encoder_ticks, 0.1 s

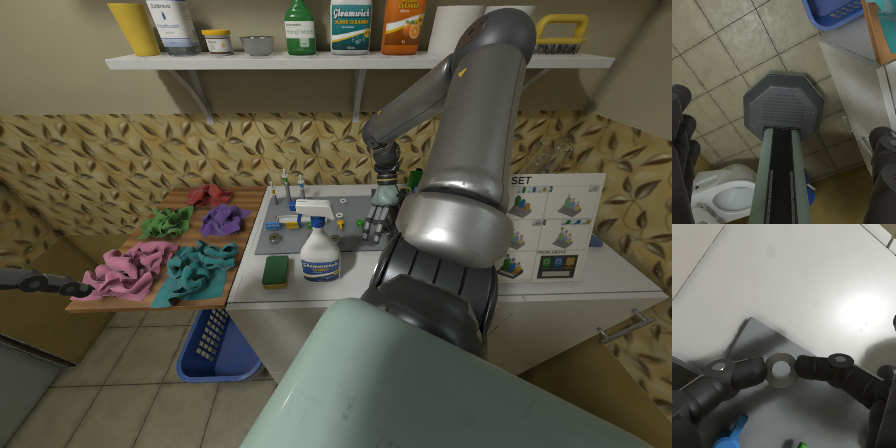R joints -1 125 -46 100 -61 50 14, 197 -588 917, -30 37 -88, 37 89 25, 17, tips 0 -21 130, 23 84 143, 0 15 131, -23 80 144. L joints 143 10 -117 96 -69 50 -98, 484 29 1132, 0 0 -100, 0 -100 0, 126, tips 0 76 145, 23 -74 147, 0 -74 147, -23 -74 147. Torso joints 673. Base. Head -61 42. Camera 94 -75 1406, 36 -64 -68, -87 -49 0
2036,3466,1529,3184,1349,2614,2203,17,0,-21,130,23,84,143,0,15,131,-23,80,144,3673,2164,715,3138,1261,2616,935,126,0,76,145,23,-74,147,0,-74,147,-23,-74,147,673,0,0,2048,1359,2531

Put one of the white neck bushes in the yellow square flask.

2043,3458,1492,3102,1338,2705,2194,3,0,-15,127,23,81,144,0,7,127,-23,79,145,3673,2163,714,3137,1261,2616,935,126,0,76,145,23,-74,147,0,-74,147,-23,-74,147,673,0,0,2048,1360,2531
